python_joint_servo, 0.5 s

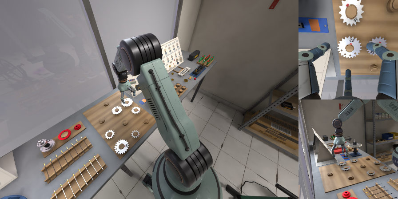R joints 18 33 89 3 51 -77, 511 -170 88, -1 0 -100, 55 84 0, 102, tips 0 -59 147, 51 29 146, -51 29 146. Torso joints 280. Base. Camera 22 149 673, 42 -52 -74, -77 -63 0
arm.servo_j([0.315, 0.582, 1.549, 0.054, 0.892, -1.336])
arm.gripper.move(0.102)
arm.move_thumb(0.000, -0.059, 0.147)
arm.move_index(0.051, 0.029, 0.146)
arm.move_middle(-0.051, 0.029, 0.146)
torso.move(0.280)
base.move(0.000, 0.000, 0.000)

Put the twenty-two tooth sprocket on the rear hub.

arm.servo_j([0.298, 0.656, 1.544, 0.055, 0.815, -1.329])
arm.move_index(0.052, 0.029, 0.146)
arm.move_middle(-0.051, 0.030, 0.146)
